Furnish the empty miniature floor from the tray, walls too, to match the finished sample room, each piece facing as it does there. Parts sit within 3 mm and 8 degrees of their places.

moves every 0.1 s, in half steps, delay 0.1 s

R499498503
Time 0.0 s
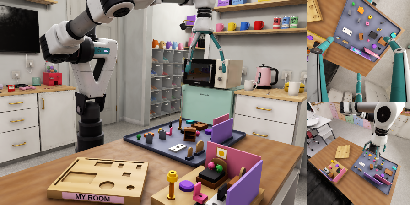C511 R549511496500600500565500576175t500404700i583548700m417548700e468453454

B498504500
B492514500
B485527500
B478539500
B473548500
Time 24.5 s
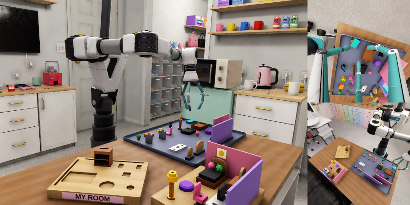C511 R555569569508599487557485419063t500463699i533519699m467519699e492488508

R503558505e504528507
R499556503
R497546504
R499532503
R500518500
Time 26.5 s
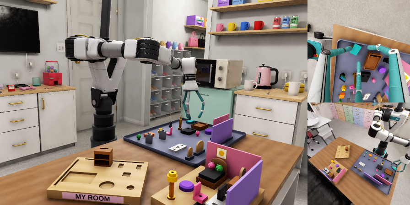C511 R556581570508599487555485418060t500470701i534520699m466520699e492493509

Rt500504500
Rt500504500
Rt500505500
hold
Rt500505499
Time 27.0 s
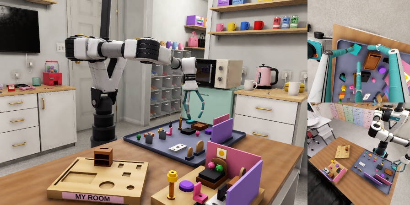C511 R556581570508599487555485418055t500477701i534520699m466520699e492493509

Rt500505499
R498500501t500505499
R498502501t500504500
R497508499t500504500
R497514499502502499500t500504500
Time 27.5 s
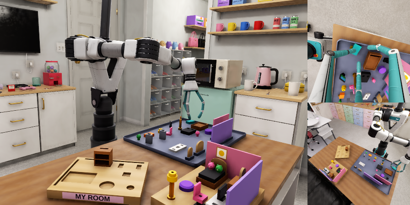C511 R556581570508599487555485418051t500484700i534520699m466520699e492494509

R497518499t500504499
R498518501t500504499
R499512503500500500500
R499508503t500501500
R496502500
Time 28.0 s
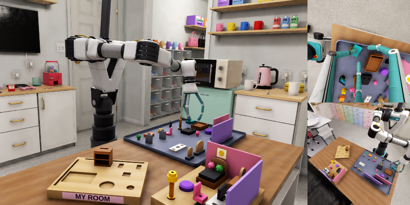C511 R556584570509599488555485418047t500490699i534520699m466520699e492496509

R492502493t500499501
R486500487
R484500483t500499501
R482500480t500498501
R482502480t500497501
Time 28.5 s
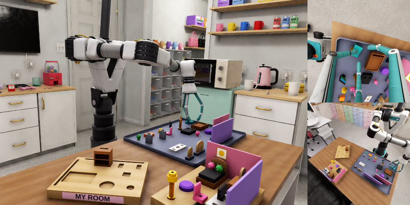C511 R554584568509599488555485418046t500491699i534520699m466520699e491495506

R483502482t500496501
R485500485t500495501
R490494490
R494488497e495488491
R491486509504500503500t500498501
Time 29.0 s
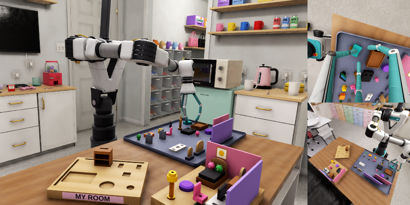C511 R551584565508599488555485418049t500486700i534520699m466520699e489495502

R486484521506500503500t500502500
R479488529508500507500
R478490532511500508500t500503499
R481494528509500509500
R486494521507500505500
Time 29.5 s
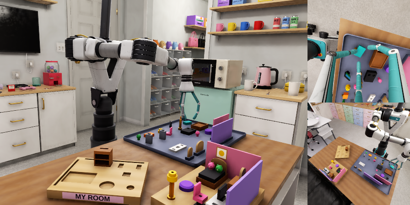C511 R548582569505600493555492417047t500489699i534520699m466520699e489495502

R491496514
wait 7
R498500501
hold
hold
R499504503
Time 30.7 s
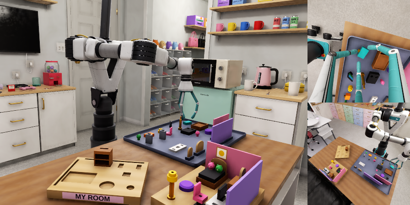C511 R547582571504600495555494417047t500489699i534520699m466520699e489495502

R497510504
R497522504
R496532505
R497530504
R499522503
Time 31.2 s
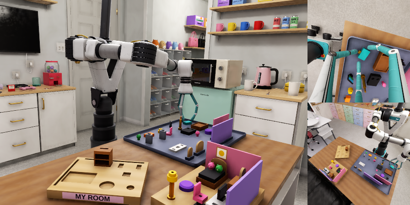C511 R546587571503600495555494417047t500489699i534520699m466520699e489498503

R499512503
R499506503
hold
hold
hold
Rt500505499i496498500m504498500
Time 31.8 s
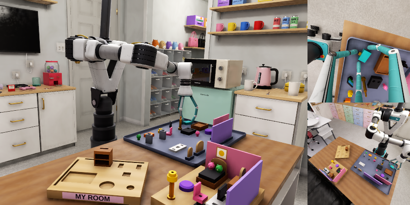C511 R546588571504600495555494417047t500489699i534520699m466520699e489499503

Rm503498500
Rm503498500
Rt500504499i496498500m503498500
Rt500504499
Rt500504499i497498500m503498500
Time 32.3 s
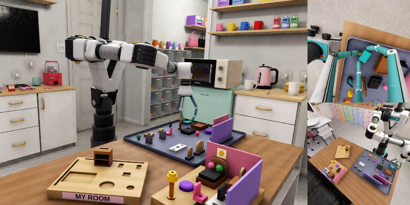C511 R546588571504600495555494417035t500496698i529517699m470517699e489499503

Ri497498501m503498501
Rt500501500i497498500m503498500
Ri496498500m504498500
Ri495497500m504498500
Rm504498500
Ri495498499
Rt500501500i496499499
Rt500502500m504499499
Ri496500499
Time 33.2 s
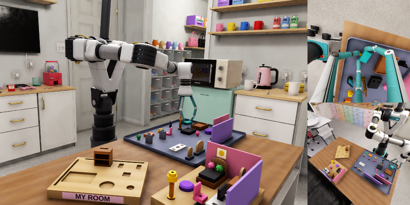C511 R546588571504600495555494417028t500498698i526514700m473515700e489499503

R498492501t500503499
R497484499500498500500
R493464490500490500500
R484446474500480500500e486462469
R473430449498470501500
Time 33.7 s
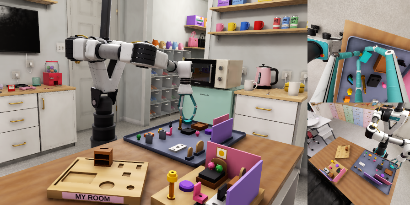C511 R546584570504600496559494419028t500499698i526515700m473515700e488496501

R461420423498460501500
R449416405498456501500
R444418394500452500500
R441430389501452502500
R440446387501452502500e406466400
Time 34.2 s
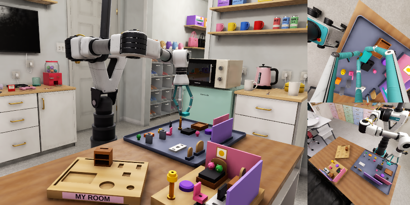C511 R537569552505600497579494440028t500499698i526515700m473515700e476487483

R439466385499452503500e403476407
R440480387498452501500e398488411
R440490387498452501500
R443496388498452501500
R442498386498452501500
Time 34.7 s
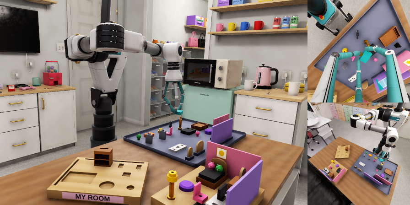C511 R525564530506600499595494468028t500499698i526515700m473515700e456484466

R440498387498450501500
R440498387498450501500
R443498388498450501500e385504450
R443498388498452501500e384502457
R443498388498452501500e383502463
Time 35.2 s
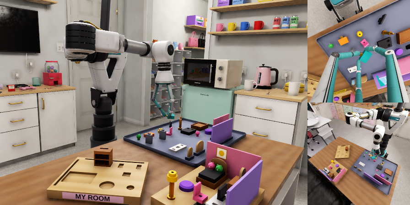C511 R513565507506600500600494501028t500499698i526515700m473515700e434486455

R440498387498452501500e384506469
R440498387498452501500e388508476
R440498387498452501500e390508481
R442498386498450501500e396508487
R442498386498450501500e400508492
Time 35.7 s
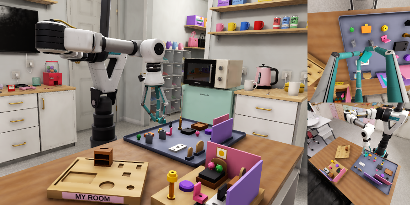C511 R500565482506600502593494536028t500499698i526515700m473515700e412487450

R442498386498450501500e405506496
R441498389498452501500
R441498389498452501500
R442498386498452501500
R442498386498450501500
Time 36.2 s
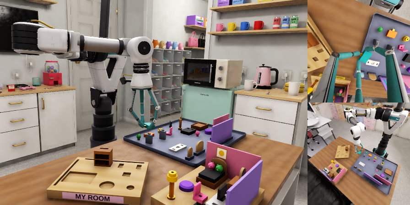C511 R490565462505600504578494562028t500499698i526515700m473515700e395488450

R442498386498450501500
R440496387500450500500
R440496387498452501500
R440496387498452501500e463500506
R443498388498452501500
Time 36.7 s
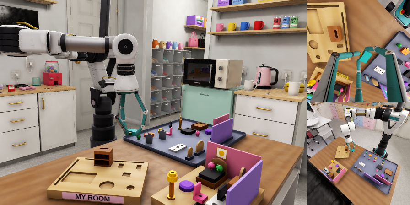C511 R478565440503600505554494584028t500499698i526515700m473515700e385490451

R443498388498450501500
R443498388498450501500
R442500391498450501500
R448508403500454500500
R456520417500456500500
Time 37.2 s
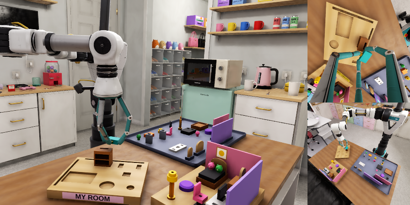C511 R467565418501600506524494597028t500499698i526515700m473515700e382490452

R469540442498466501500e506510499
R480556463498476501500e504514500
R489562483e506516499
R494560494e506518499
R498550501497496499500
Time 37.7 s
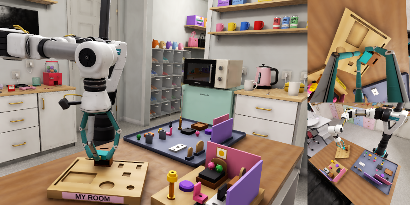C511 R462575409500600506508494599028t500500697i525515700m473515700e383493452

R499538503
R502524504
hold
R502504504
R499500503
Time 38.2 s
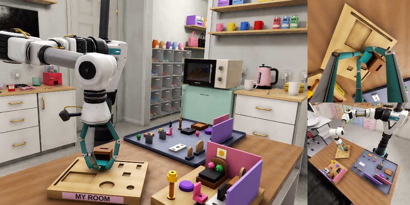C511 R462581409500600505507495600028t500500697i525515700m473515700e383494452

R499498503
hold
hold
R499496503502500499500
hold
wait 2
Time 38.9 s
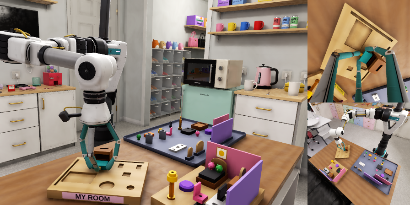C511 R462581409501600506507494600028t500500697i525515700m473515700e383495452

hold
hold
hold
R500494504
hold
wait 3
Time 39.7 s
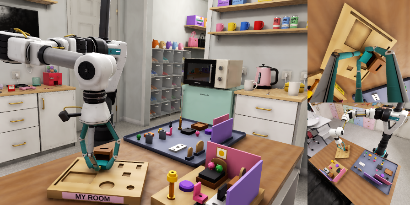C511 R462581409501600506507494600028t500500697i525515700m473515700e383494452

R500496504496500500500
R499496507493500499500
R500496509488500499500
R498496510487500498500
R499496512
R500498516
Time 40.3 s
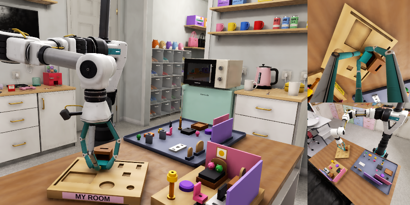C511 R462581410501600501507499600028t500500697i525515700m473515700e380495453

R501498522
R502498526
R501496527
R502496524
R501496520
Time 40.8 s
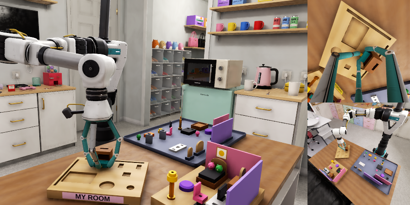C511 R462581414502600499507501600028t500500697i525515700m473515700e378495453

R500498513
R500498509
hold
R500496504
hold
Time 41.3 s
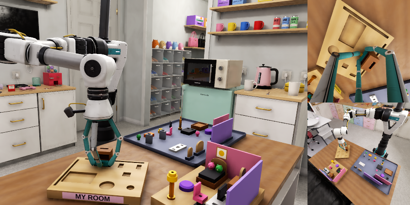C511 R463581415502600499507501600028t500500697i525515700m473515700e378495453

hold
Rt500498500i505503500m495503500
Rt500497501i506503501m494503501
Rt500496501i506504501m494504501
Rt500499500i505503500m495503500
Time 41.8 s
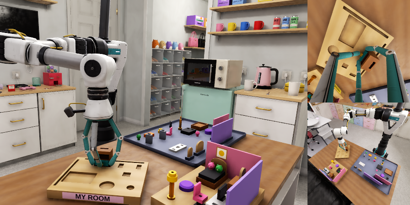C511 R463581416502600499507501600038t500497698i531518701m468518701e378495453

Rt500501499
Ri503501499
Ri503501499m498501499
Rt500501500i503501499m498501499
hold
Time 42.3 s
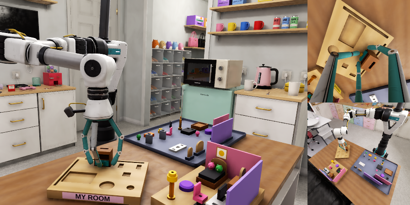C511 R463581416502600499507501600043t500498697i535520700m464520700e378495453

Ri501501500
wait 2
R499496507
R499496512
R500496516
R500496518
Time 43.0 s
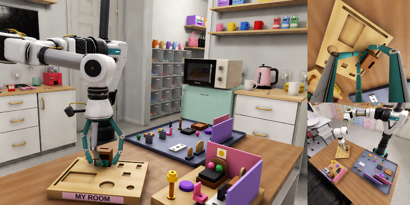C511 R463581417502600499507501600045t500498697i537521700m463521700e377495453

R501498515
R500498513
hold
hold
Rt500502500
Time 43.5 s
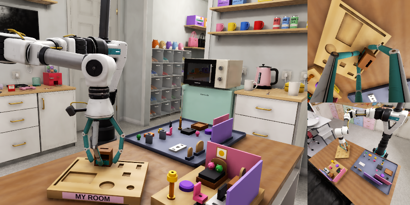C511 R463581418502600499507501600045t500497698i537521700m463521700e377495453

Rt500503500
hold
hold
Rt500504498
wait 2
R500496500
R499494498
